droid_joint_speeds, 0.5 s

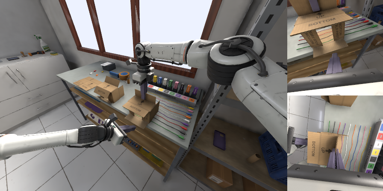R joints 108 1 -120 45 -57 83 -12, 598 -66 123, 0 0 -100, 76 -65 0, 2. L joints 73 43 -103 114 -148 30 47, 486 12 -16, 46 -61 -64, -80 -61 0, 0. Torso joints 317. Base. Head -7 38. Camera 155 -10 479, 78 -9 -61, -12 -99 0

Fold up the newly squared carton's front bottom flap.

[0.00, 0.00, 0.00, 0.01, 0.00, 0.00, 0.00, 1.00, 0.16, -0.06, -0.02, -0.01, 0.18, 0.03, -0.03, 1.00, -0.001, 0.000, 0.000, 0.000, 0.00, 0.00]
